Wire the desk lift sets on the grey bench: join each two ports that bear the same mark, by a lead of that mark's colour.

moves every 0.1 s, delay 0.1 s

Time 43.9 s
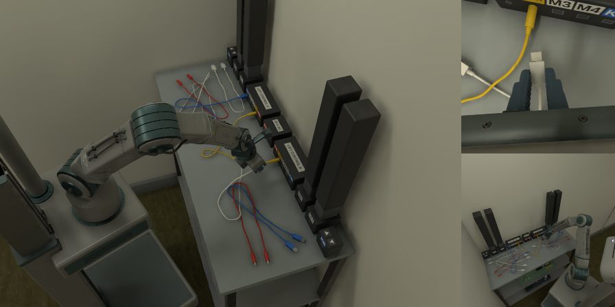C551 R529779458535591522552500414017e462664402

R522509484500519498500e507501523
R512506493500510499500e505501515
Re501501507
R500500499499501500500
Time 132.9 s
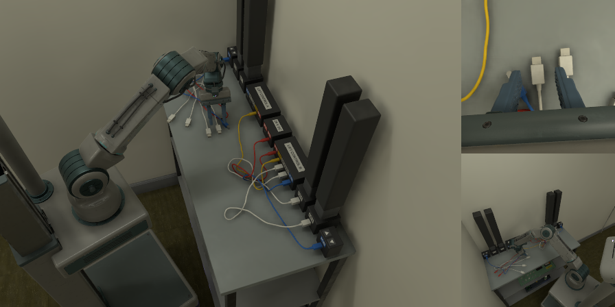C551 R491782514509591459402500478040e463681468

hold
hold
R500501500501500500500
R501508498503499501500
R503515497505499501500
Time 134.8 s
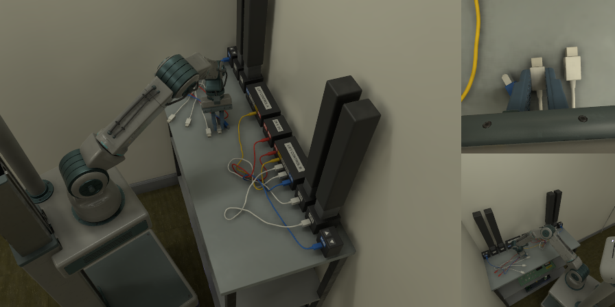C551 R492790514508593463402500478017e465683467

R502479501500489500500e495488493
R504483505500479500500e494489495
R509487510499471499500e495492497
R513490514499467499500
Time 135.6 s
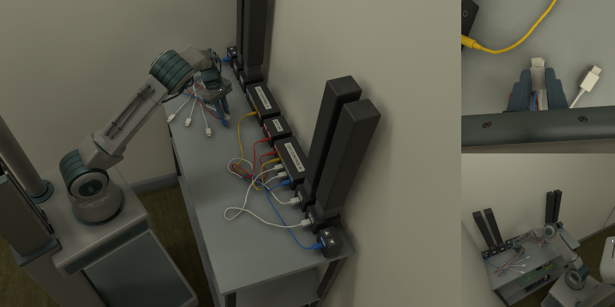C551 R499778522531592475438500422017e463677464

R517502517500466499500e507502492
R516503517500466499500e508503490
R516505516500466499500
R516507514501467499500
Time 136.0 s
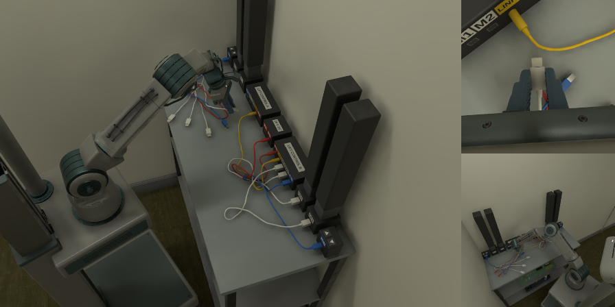C551 R506779529540591493485499401017e466678461

R513508511501472499500
R510507507500479499500
R505503503500489499500
R501501501
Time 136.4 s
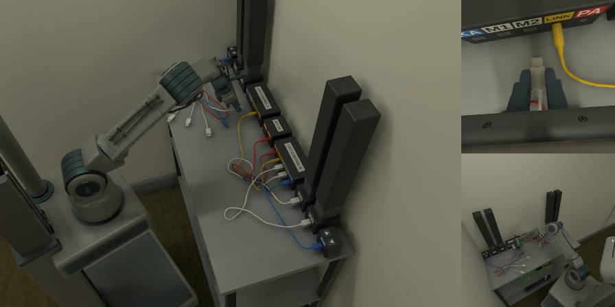C551 R512782534541591511527499404017e470681456

hold
R500500500500500500500
hold
R504500501
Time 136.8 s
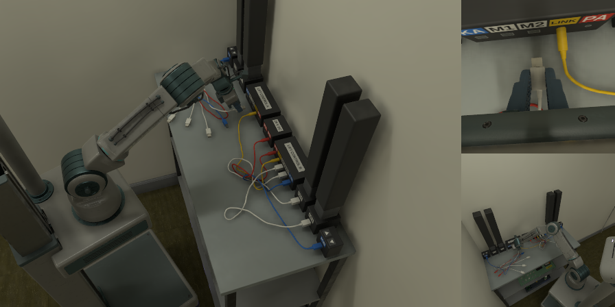C551 R512782534541590512530499405017e470681456

R513501505500499500500e508511500
R520503507499498500500
R518504505
R510504503
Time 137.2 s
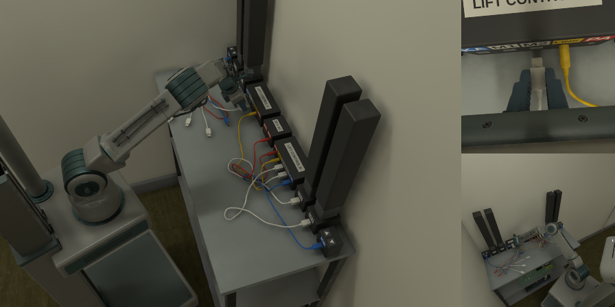C551 R518783536540591512531499405017e473685456

R506504502
R505503501
R505501501
R505500501
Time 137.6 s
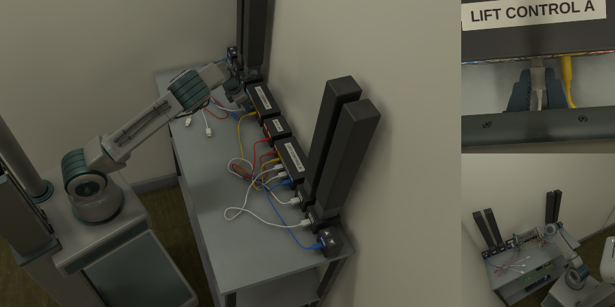C551 R521785537541591512531498405017e474688457

R505500502
hold
hold
R506500501
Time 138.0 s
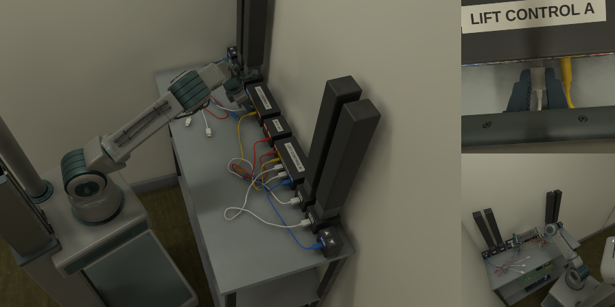C551 R521785537540591512531498405017e474688457

R508500502
R512500503
R515500504
R515500504
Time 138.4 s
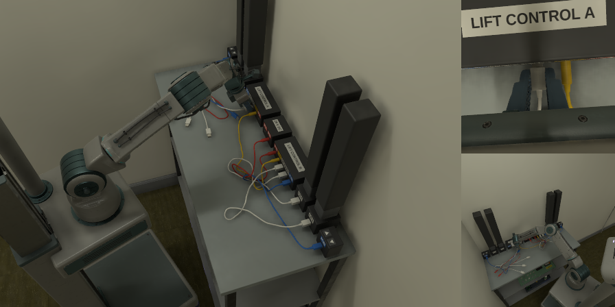C551 R522785538539591511531498405017e475689458

R512500503
R506500501
R502500500
R501500499
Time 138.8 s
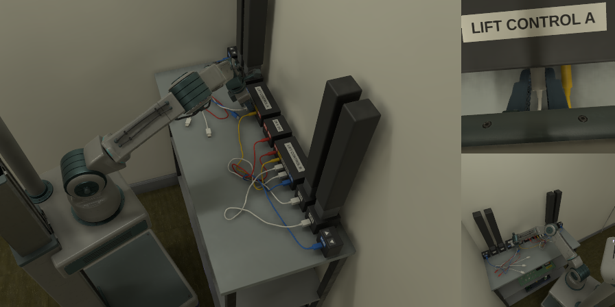C551 R523785538539591511531498405017e475690458

R500500499
R500500499
R500500499
hold
hold
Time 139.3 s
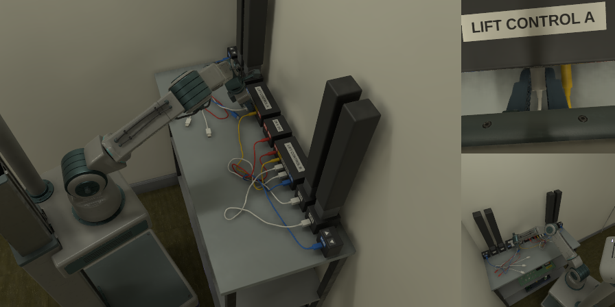C551 R523785538540591512531499405017e475689458

R500500499500500500510
R500500499500500500508
hold
hold
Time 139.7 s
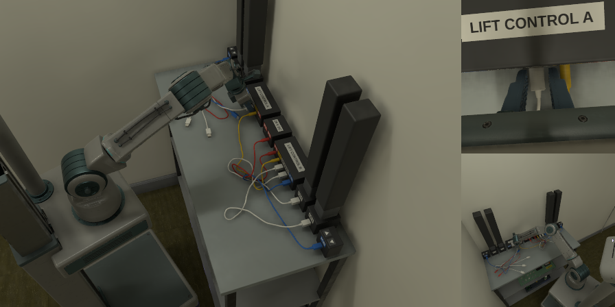C551 R523785537540591512531499405025e475689457

hold
hold
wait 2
R495489498
R491480497500502500500
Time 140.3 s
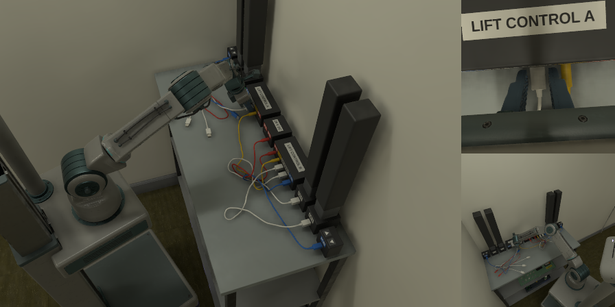C551 R523785538540591512532499405025e475689458

R490483495499511503500e496493499
R492494494498521508505
R492500493499529511500
R490501491500533512500
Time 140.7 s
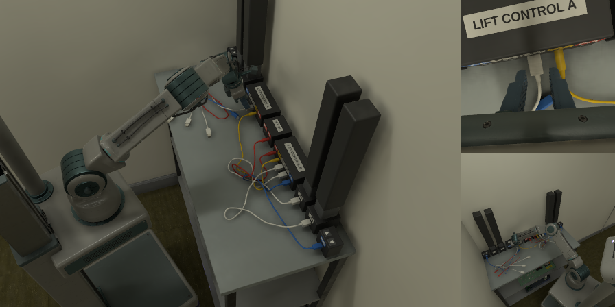C551 R519779536537593505516499401030e473686458

R489502491501534512500
R490503492503535512500e504509502
R490503492504535511500e506507496
R491503491505533510500e506504492
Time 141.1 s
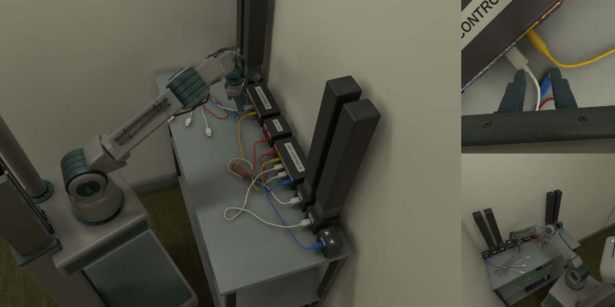C551 R515780532519598493465500406030e473689461

R492503493506527508500
R495503496505521506500
R497502498503511503500
R499501499501503501500
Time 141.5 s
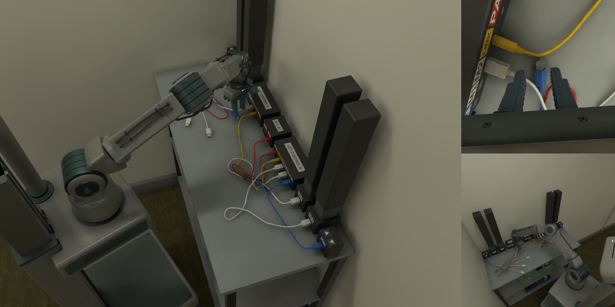C551 R511781529504600496429500429030e475690457

hold
hold
R501507499500501500495
R501513497
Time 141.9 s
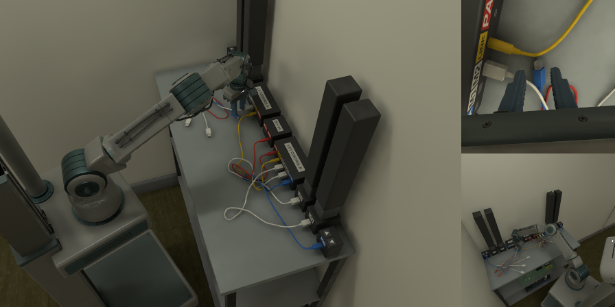C551 R511781529503600497427500431030e475689457

R500516498
R500516500
R497513503
R496509504
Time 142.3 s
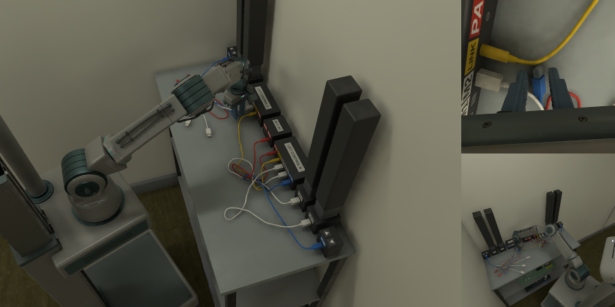C551 R511788528503600497427500432025e476692457

R497504503
R498503502
hold
R498501501500500500475
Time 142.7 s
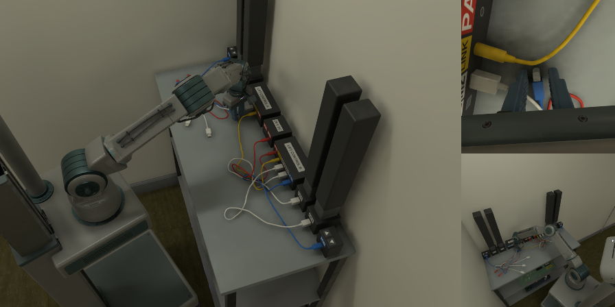C551 R511790529503600497426500432025e476693459

hold
hold
hold
hold
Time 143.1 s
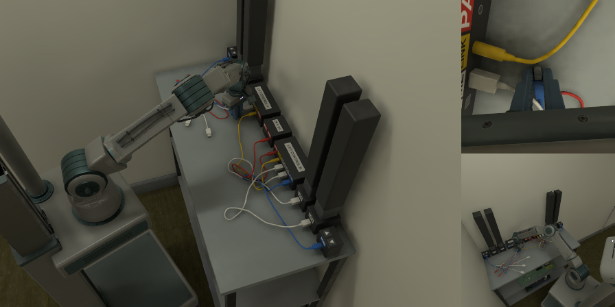C551 R510790530503600497426501432012e476693459

hold
R496497496500502501500
R493493491499505501500e500491491
R488487483497510503500e499488489
R484485476494514507500
